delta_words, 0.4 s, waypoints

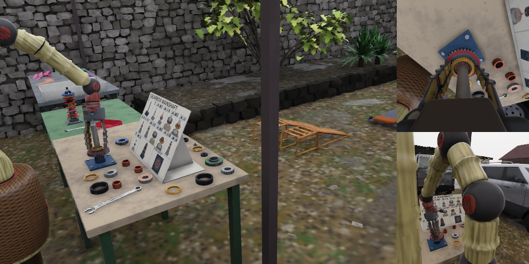R -530 572 1458, -1 97 -24, 100 0 -4, 63. Base. Camera 670, -3 35 94, 100 7 0

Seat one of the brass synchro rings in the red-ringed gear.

R down 5 tipaway 0 open 14
